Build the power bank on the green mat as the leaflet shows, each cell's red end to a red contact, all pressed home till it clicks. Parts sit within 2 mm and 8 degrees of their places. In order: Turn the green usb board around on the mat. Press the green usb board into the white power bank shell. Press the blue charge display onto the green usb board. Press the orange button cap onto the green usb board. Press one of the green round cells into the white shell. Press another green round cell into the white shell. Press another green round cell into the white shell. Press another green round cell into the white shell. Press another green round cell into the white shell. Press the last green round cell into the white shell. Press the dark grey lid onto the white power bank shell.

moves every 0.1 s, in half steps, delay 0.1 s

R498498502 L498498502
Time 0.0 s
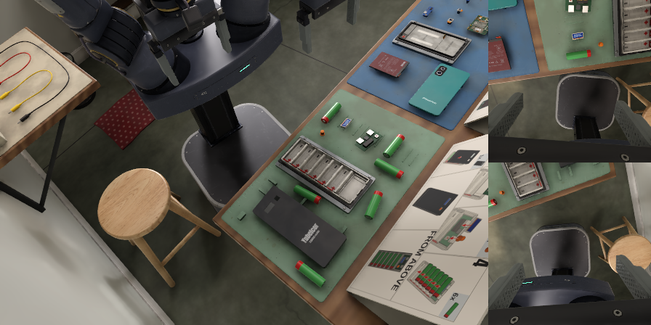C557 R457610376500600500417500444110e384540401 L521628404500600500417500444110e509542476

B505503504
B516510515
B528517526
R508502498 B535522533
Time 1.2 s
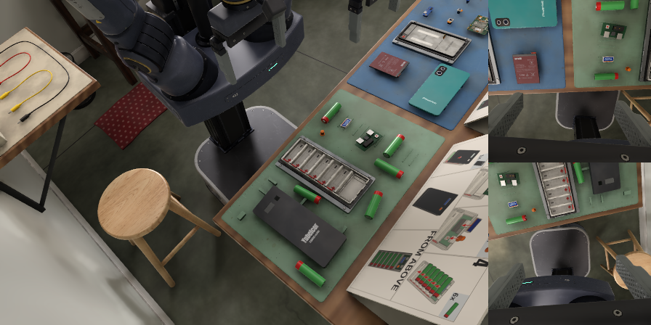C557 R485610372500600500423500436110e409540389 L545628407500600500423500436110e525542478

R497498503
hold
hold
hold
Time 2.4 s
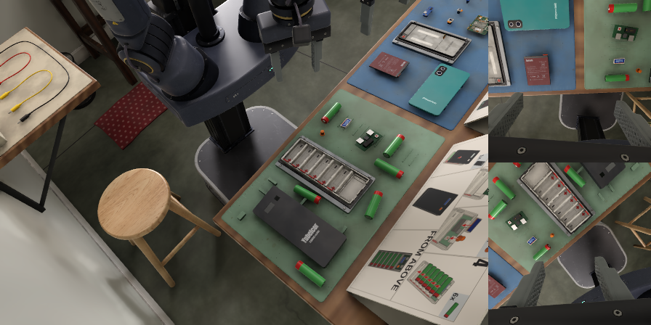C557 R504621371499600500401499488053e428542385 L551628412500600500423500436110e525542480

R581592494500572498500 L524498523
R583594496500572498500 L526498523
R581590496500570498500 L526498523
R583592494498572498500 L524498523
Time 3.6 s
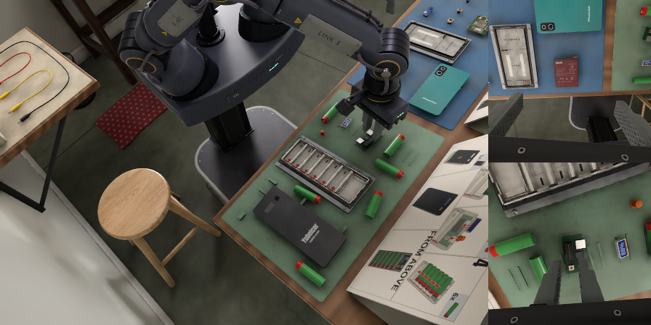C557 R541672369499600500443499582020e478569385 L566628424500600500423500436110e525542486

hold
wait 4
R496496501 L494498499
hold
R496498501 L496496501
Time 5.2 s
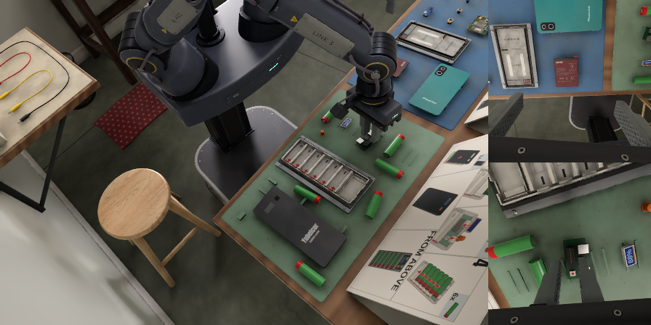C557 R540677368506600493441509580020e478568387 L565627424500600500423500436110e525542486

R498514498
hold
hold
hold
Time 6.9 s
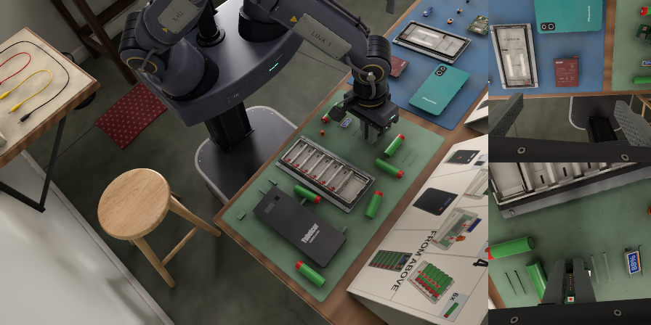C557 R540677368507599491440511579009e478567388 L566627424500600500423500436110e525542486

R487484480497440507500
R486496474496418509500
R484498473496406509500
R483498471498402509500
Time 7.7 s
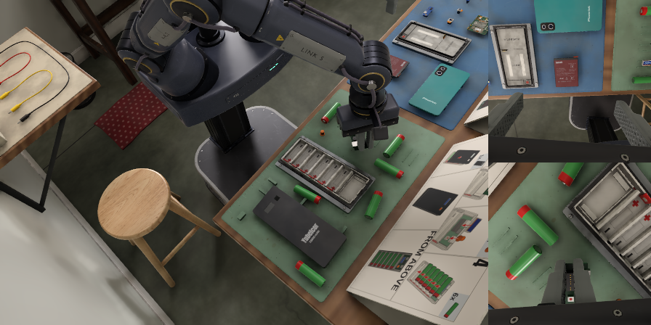C557 R535672359505600494403503476009e468568372 L565627424500600500423500436110e525542486

R483500471499400506500e477524450
R483500471499400506500e478524458
R484500473499400506500e480522464
R481498471499398506500e478524464
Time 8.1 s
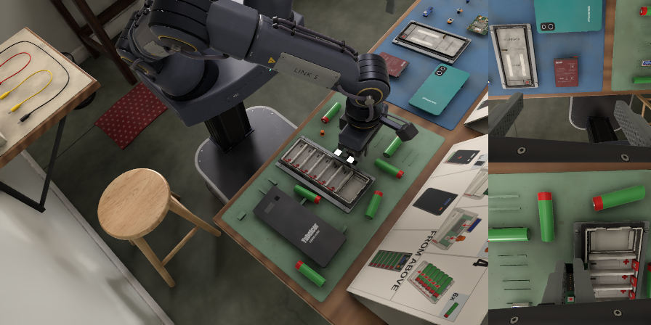C557 R532672352503600497445499417009e463572362 L565627424500600500423500436110e525542486

R481498471499400504500
R483500471501398504500
R484498473501402504500
R484498475501406504500
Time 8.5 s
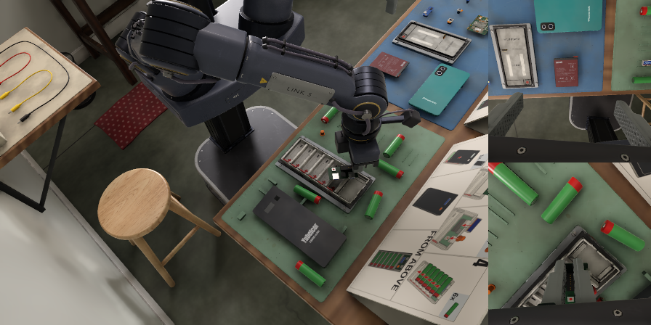C557 R529672346501600498517498401009e458577355 L565627424500600500423500436110e525542486

R485500477502414502500
R490504484502440502500
R494508491500468500500
R496510499498486500500
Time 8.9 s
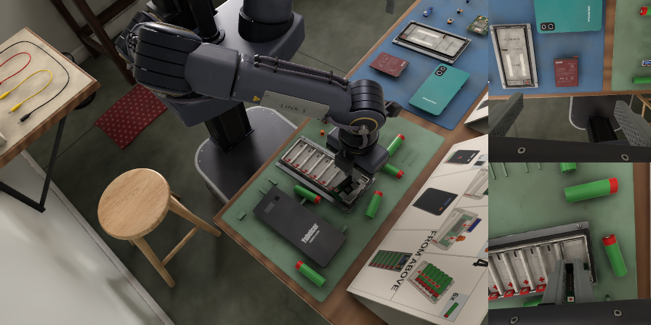C557 R526672341500600500569500428009e455581350 L565627424500600500423500436110e525542486

R498508500
R498504500500500500500
hold
R498500502
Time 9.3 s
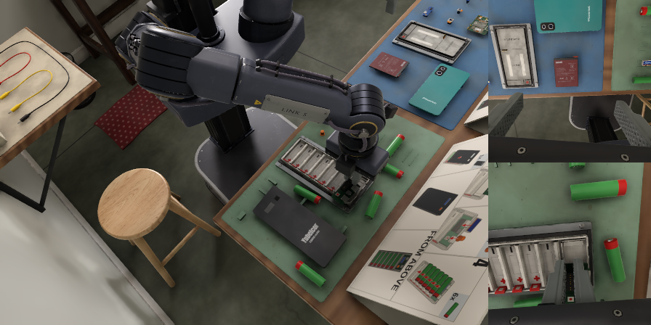C557 R526674341500600500573500432009e455582349 L565627424500600500423500436110e525542486

hold
hold
R498498500
R501496506
R506494517502498498500
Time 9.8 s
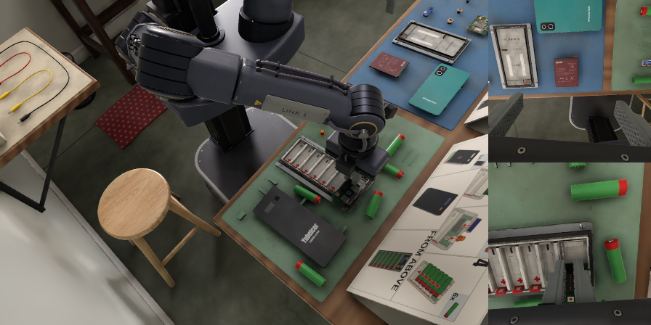C557 R526674341500600500573500432009e455582349 L565627424500600500423500436110e525542486

R518492543502496498500
R533492575502494498500e526498517
R542494597501492496500e536498523
R544498605501492496500
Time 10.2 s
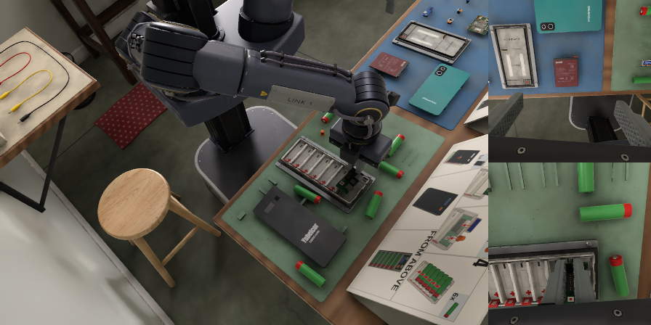C557 R530673350501600501575500434009e458581352 L565627424500600500423500436110e525542486

R535504586501494496500
R523514556502496498500
R508520525
R502522508
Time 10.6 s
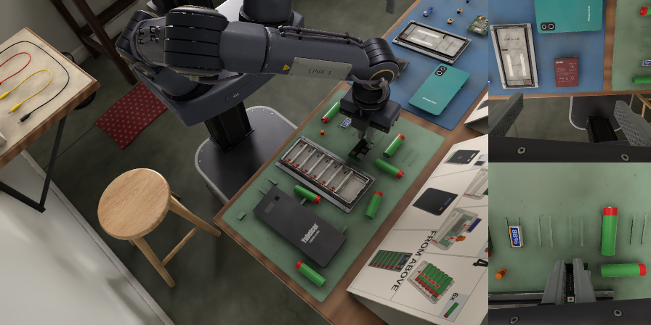C557 R538674368503600501578498437009e466581357 L565627424500600500423500436110e525542486

R498520502
R498522500500498498500
R498520498
R498516498
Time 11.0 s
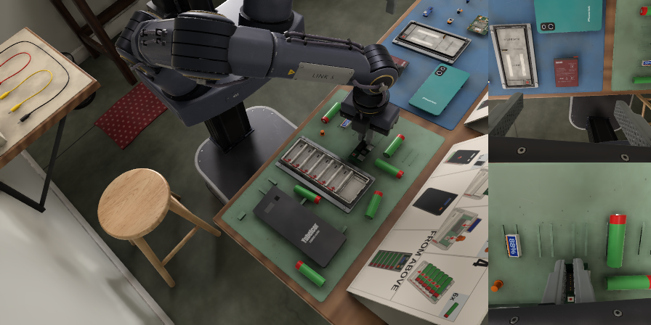C557 R538679369504600502578498438009e467584357 L565627424500600500423500436110e525542486

R498510500500500500511
hold
hold
hold
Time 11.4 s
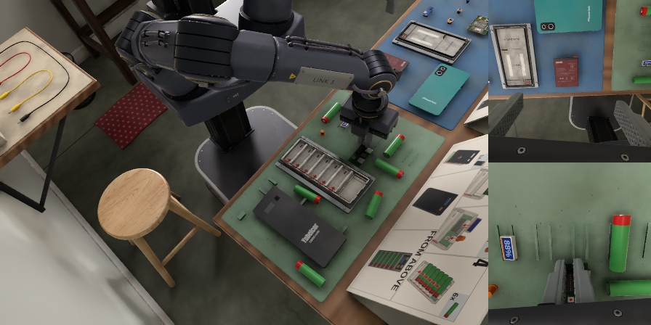C557 R538682368504600502578498438009e468585357 L565627424500600500423500436110e525542486

hold
hold
R498496500
R498490500
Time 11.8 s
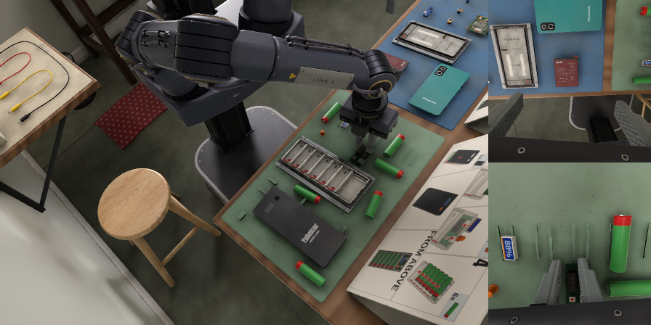C557 R538682369504600502579498438020e468585357 L565627424500600500423500436110e525542486

R495478497500502500500
R490468492498504502500
R484468485499508504500
R479482478499512506500
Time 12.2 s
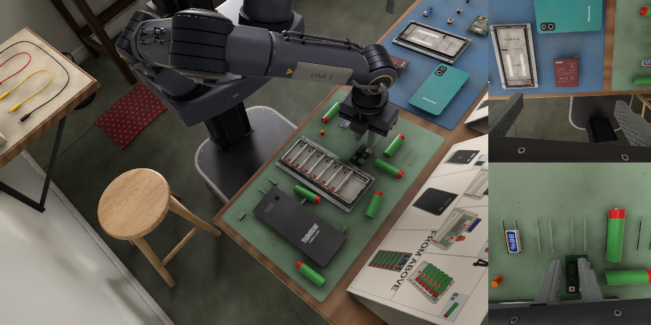C557 R537677367503600501577499437020e467582357 L565627424500600500423500436110e525542486

R481494478499510504500
R490498490498504502500
hold
hold
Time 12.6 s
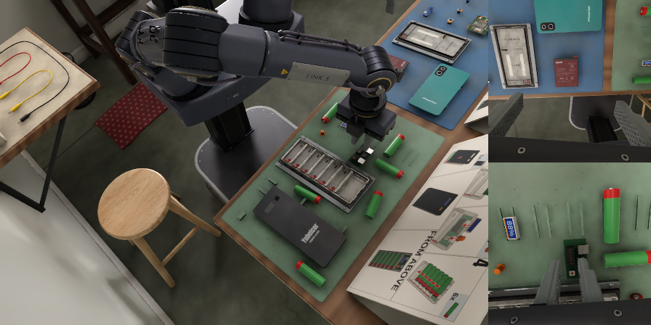C557 R534676364500600500574500432020e465581357 L565627424500600500423500436110e525542486

hold
R498504498
R498510498500502500500
R500522498
R500530500
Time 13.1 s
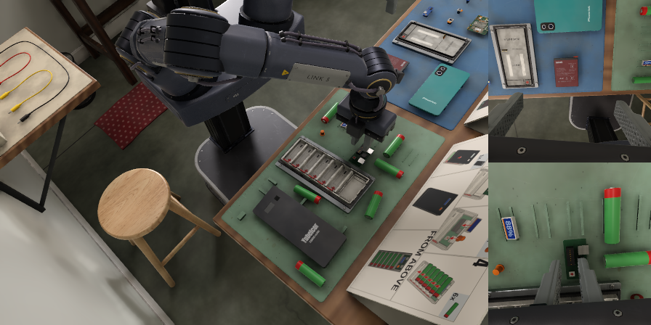C557 R534677364500600500573500432020e465581357 L565627424500600500423500436110e525542486

R500526500
R498514500
R498504500
hold
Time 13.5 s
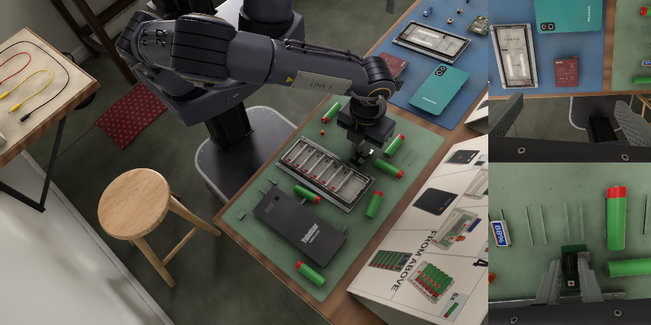C557 R535682364500600500573500432020e467584356 L565627424500600500423500436110e525542486

R498502500500500500480
hold
hold
hold
hold
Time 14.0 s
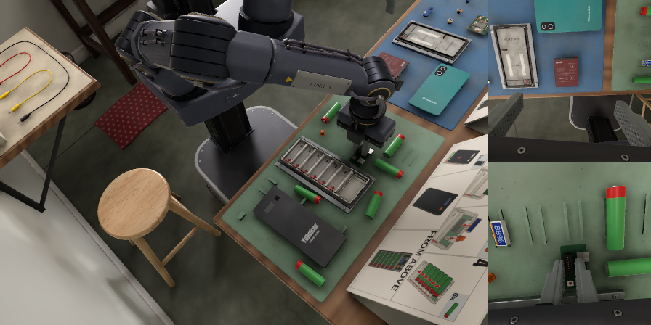C557 R535682364500600500573500432009e467584356 L565627424500600500423500436110e525542486

hold
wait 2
R496492501
R496478501
R495456497e485484497
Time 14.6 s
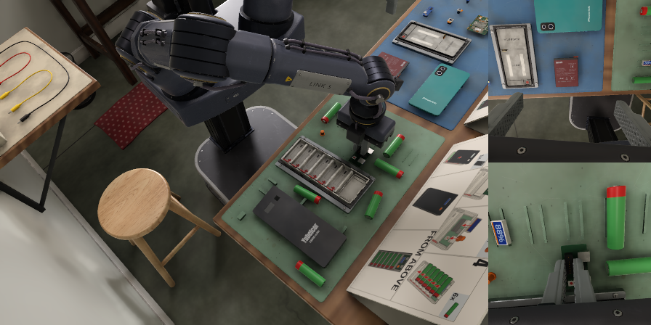C557 R535681363500600500573500432009e467584356 L565628424500600500423500436110e525542486

R494444489e479480497
R483458459e470486486
R473482432e466500477
R464494412e463506469
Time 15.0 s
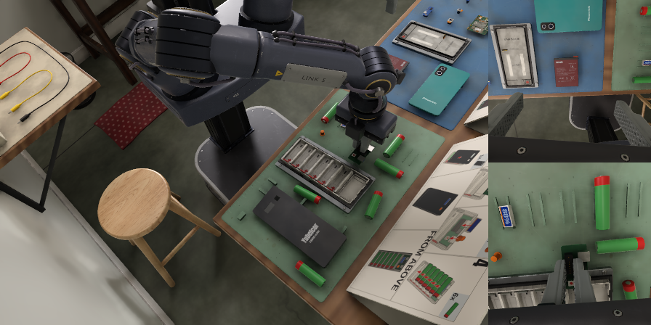C557 R532672358500600500573500432009e462580355 L565627424500600500423500436110e525542486

R462498410e463510469
R472502437
R484508467
R495510487
